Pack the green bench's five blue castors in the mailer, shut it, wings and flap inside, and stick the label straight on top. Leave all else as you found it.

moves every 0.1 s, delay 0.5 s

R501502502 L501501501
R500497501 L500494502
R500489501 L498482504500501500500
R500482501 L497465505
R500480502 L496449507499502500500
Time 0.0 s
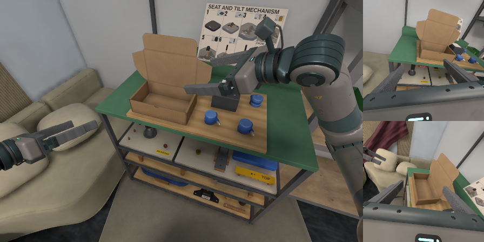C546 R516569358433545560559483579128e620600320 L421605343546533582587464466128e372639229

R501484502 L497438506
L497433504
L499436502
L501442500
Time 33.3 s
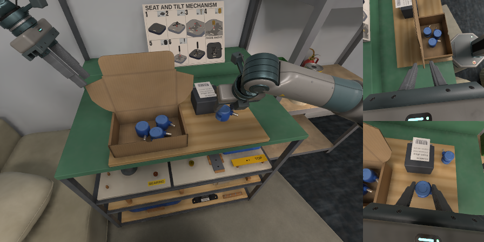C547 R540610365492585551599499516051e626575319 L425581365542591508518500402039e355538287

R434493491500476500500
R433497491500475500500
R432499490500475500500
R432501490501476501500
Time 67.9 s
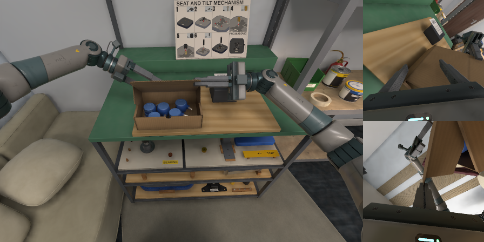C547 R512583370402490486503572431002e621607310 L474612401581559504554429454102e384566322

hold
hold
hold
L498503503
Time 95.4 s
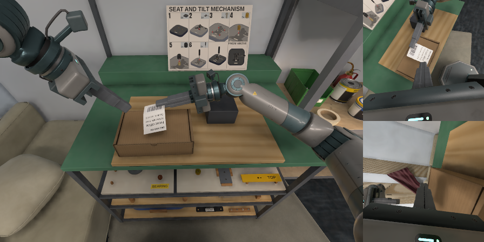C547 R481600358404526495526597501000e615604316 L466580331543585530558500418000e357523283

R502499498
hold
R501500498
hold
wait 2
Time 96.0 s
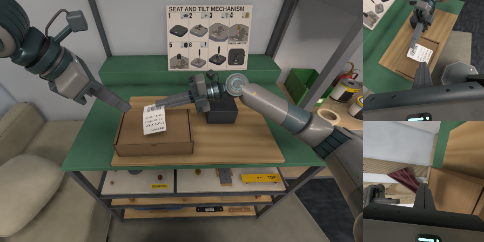C547 R481600357404526495526597501000e615604316 L466580331543585530558500418000e357523283

R500507501 L505512502e505499507
R500513504 L510525506e509503515
R499519507 L516542510e514509525
R499522508 L519551513
R499523508 L518550512
R499523508 L516541509
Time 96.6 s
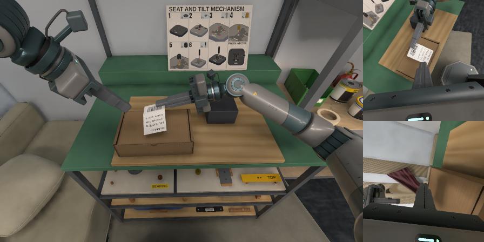C547 R481600357404526495526597501000e615604315 L466580331543585530558500418000e357523283

R499522507 L510526505
R499520506
R500514504 L502505500
R500508502
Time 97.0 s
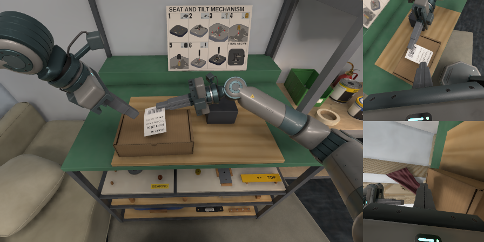C547 R481605359404526495526597501000e614607315 L470591334543585530558500418000e361526290

hold
hold
hold
hold
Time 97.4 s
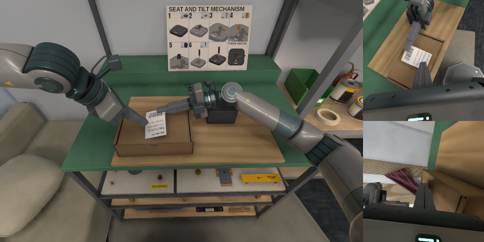C547 R480612362404526495526597501000e611611314 L474601337543585530558500418000e364531296

L505509502
L510517505
L516528508e517510521
L518533509
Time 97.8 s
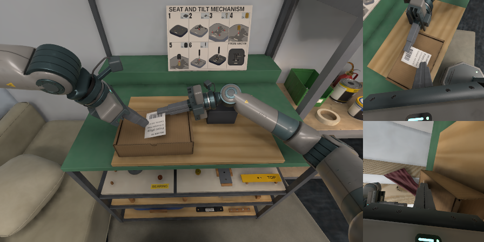C547 R480614363404526495526597501000e611612313 L474602337543585530558500418000e364532296

L516532507
L510527504
L505521501
L502517499
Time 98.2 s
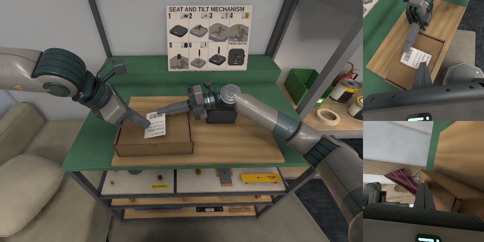C547 R480614363404526495526597501000e611612314 L476604338543585530558500418000e365533298

L501511499
R500500499500500500514
R500499500
R500498500
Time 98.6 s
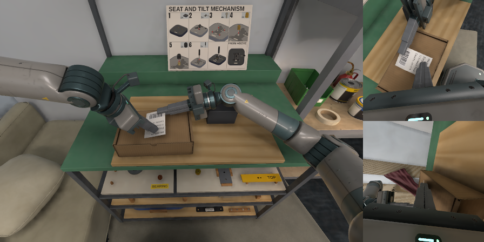C547 R480614362404526495526597501000e611612313 L480614340543585530558499418000e370537305

R500496500
R502495500
R508495500
R516496500
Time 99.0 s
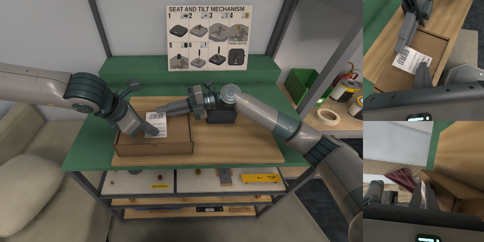C547 R480614363404526495526597501014e611612314 L481617341543585530558500418000e371541306

R524496500
R530494500500500500510
R536484500
R541473501500500500515
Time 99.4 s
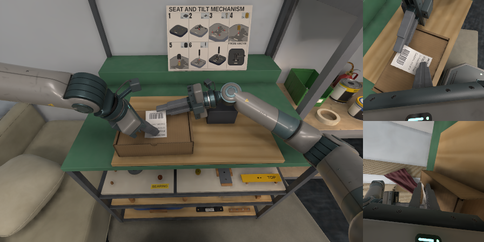C547 R481612363404526495526597501014e611611314 L481617341543585530558500418000e371541306

R545464502 L500496501
R545460501500500500505 L500491505
R540464501 L500489515e504487500
R531471500 L499492523
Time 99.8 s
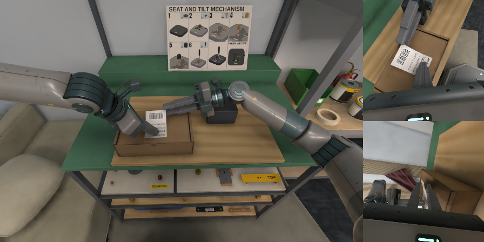C547 R488610363404526495526597501024e615610312 L481617341543585530558500418000e371541306

R520483499 L498500524
R509491499 L498506520
L499509513
R500499499 L499510506
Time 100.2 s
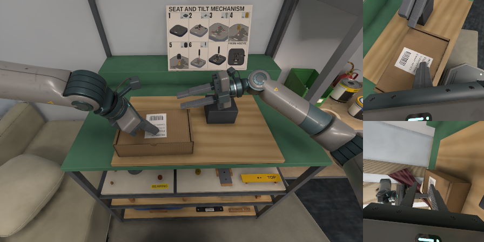C547 R502599364404526496526597501039e624604309 L480615342543585530558500418000e371540306

hold
L500505499
hold
hold
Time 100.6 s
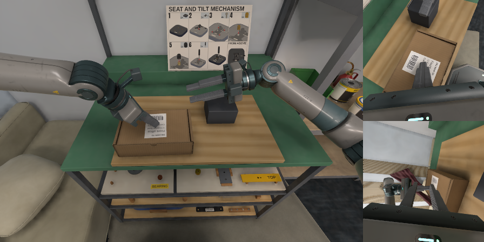C547 R508593364404526495526597501039e629599307 L480615349543585530558500418000e372538306

hold
L500502499
L500497500
L500492503
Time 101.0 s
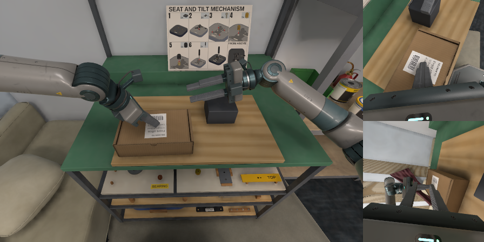C547 R509593364404526495526597501039e629599307 L480617350543585530558500418000e372540307

L499490513
L498492521e506491503
L498499524
L498506520
L499510512
L500510505
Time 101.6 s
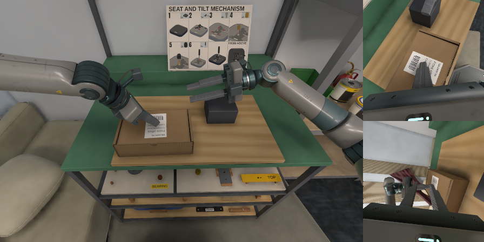C547 R508593364404526495526597501039e629599307 L480615351543585530558500418000e372539307

L500508501
hold
hold
hold
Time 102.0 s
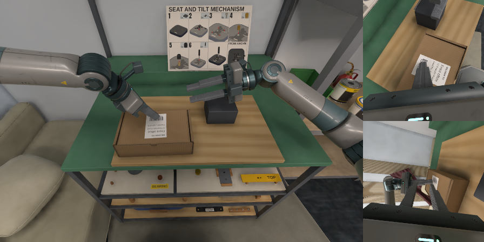C547 R508594364404526495526597501039e629599307 L479615358543585530558499418000e373538308

hold
hold
L499492499500500501510
L497478497500500501522
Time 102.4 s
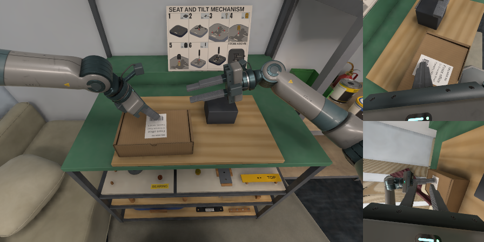C547 R509594364404526495526597501039e629600307 L479617359543585530558500418000e374540309

L491459493e492475486
L485446488500500500519e486469478
L480440484e482468472
L479440483500500500509e482471471
L481449485e486477475
L486460488
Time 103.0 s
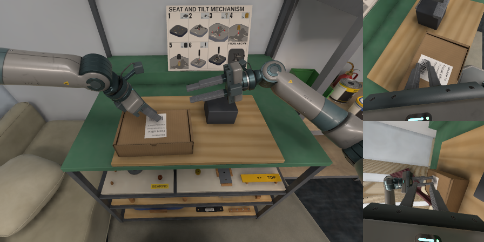C547 R508594364404526495526597501039e629600307 L479615359542586530558500418022e374539308

L491475492
hold
hold
hold
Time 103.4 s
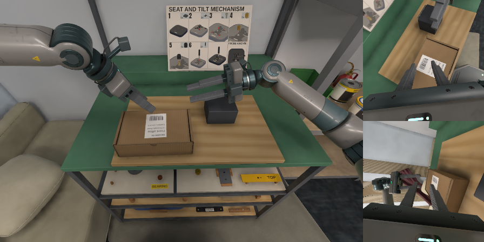C547 R509593364404526495526597501039e629599307 L474596355542585530558500418050e368529300

hold
hold
hold
hold
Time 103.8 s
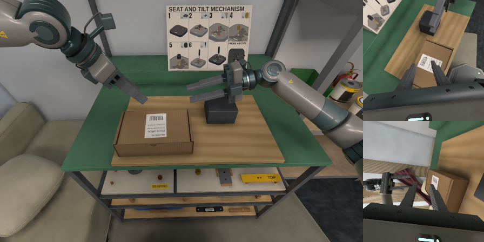C547 R509593364404526495526597501039e629599307 L470586352542585530558500418050e365525295

hold
hold
hold
hold
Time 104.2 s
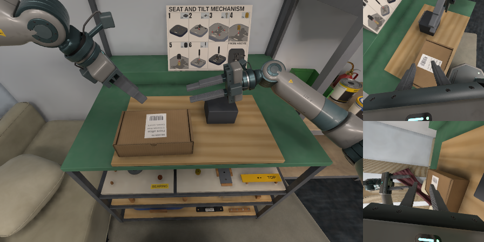C547 R508593364404526495526597501039e629599307 L470585352542586530558500418050e365525295

hold
hold
hold
hold
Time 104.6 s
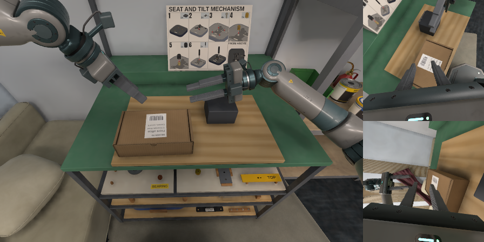C547 R509593364404526495526597501039e629599307 L470585352542586530558500418050e365525295

done
